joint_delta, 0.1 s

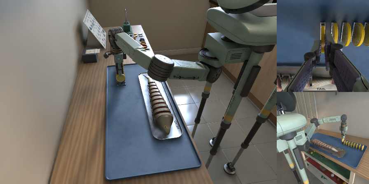R joints -30 111 83 94 69 94 -66, 711 -181 109, 1 -1 -100, 0 -100 1, 7. Torso joints 563. Base. Camera 708 758 700, -9 -77 -63, -99 14 -2

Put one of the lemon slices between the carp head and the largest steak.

R469514461511481532505501 T501 B500500500
